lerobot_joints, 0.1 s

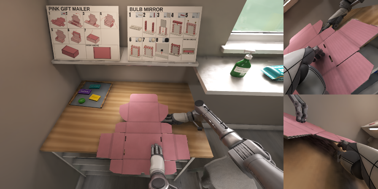R joints 32 28 -28 58 106 -72 -94, 600 -168 724, 0 46 -89, 0 89 46, 38, tips 31 105 101, 29 154 105, 5 165 111, -19 157 105. L joints 1 6 -77 100 -43 -83 78, 343 -76 746, 16 0 -99, -99 0 -16, 104, tips 6 39 114, 25 -143 112, 6 -144 110, -11 -143 108. Torso joints 791. Base. Head 2 45. Camera 136 2 1492, 71 3 -71, 4 -100 0
{"right_j1.pos": 31.8, "right_j2.pos": 28.4, "right_j3.pos": -28.3, "right_j4.pos": 57.5, "right_j5.pos": 106.4, "right_j6.pos": -72.2, "right_j7.pos": -94.5, "right_grip.pos": 37, "right_thumb_x.pos": 30.5, "right_thumb_y.pos": 104.9, "right_thumb_z.pos": 100.8, "right_index_x.pos": 28.8, "right_index_y.pos": 153.8, "right_index_z.pos": 105.3, "right_middle_x.pos": 4.7, "right_middle_y.pos": 164.8, "right_middle_z.pos": 111.0, "right_ring_x.pos": -19.0, "right_ring_y.pos": 156.6, "right_ring_z.pos": 105.3, "left_j1.pos": 0.6, "left_j2.pos": 6.2, "left_j3.pos": -76.6, "left_j4.pos": 99.6, "left_j5.pos": -43.1, "left_j6.pos": -83.3, "left_j7.pos": 78.2, "left_grip.pos": 100, "left_thumb_x.pos": 5.7, "left_thumb_y.pos": 39.4, "left_thumb_z.pos": 114.5, "left_index_x.pos": 24.8, "left_index_y.pos": -142.7, "left_index_z.pos": 111.7, "left_middle_x.pos": 6.2, "left_middle_y.pos": -144.2, "left_middle_z.pos": 110.4, "left_ring_x.pos": -11.4, "left_ring_y.pos": -143.0, "left_ring_z.pos": 108.2, "t1.pos": 790.9, "forward.pos": 0.0, "left.pos": 0.0, "turn_left.pos": 0.0, "pan.pos": 2.3, "tilt.pos": 44.7}

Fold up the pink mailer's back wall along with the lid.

{"right_j1.pos": 32.0, "right_j2.pos": 28.3, "right_j3.pos": -28.2, "right_j4.pos": 57.1, "right_j5.pos": 106.6, "right_j6.pos": -72.4, "right_j7.pos": -94.6, "right_grip.pos": 38, "right_thumb_x.pos": 30.2, "right_thumb_y.pos": 104.9, "right_thumb_z.pos": 100.9, "right_index_x.pos": 29.3, "right_index_y.pos": 154.7, "right_index_z.pos": 104.1, "right_middle_x.pos": 4.7, "right_middle_y.pos": 165.6, "right_middle_z.pos": 109.8, "right_ring_x.pos": -18.9, "right_ring_y.pos": 156.3, "right_ring_z.pos": 105.5, "left_j1.pos": 0.7, "left_j2.pos": 6.4, "left_j3.pos": -76.6, "left_j4.pos": 96.8, "left_j5.pos": -42.9, "left_j6.pos": -81.2, "left_j7.pos": 80.0, "left_grip.pos": 100, "left_thumb_x.pos": 5.9, "left_thumb_y.pos": 39.9, "left_thumb_z.pos": 114.1, "left_index_x.pos": 24.9, "left_index_y.pos": -142.3, "left_index_z.pos": 112.0, "left_middle_x.pos": 6.6, "left_middle_y.pos": -142.8, "left_middle_z.pos": 112.0, "left_ring_x.pos": -11.3, "left_ring_y.pos": -142.9, "left_ring_z.pos": 107.7, "t1.pos": 790.1, "forward.pos": 0.0, "left.pos": 0.0, "turn_left.pos": 0.0, "pan.pos": 2.3, "tilt.pos": 44.7}
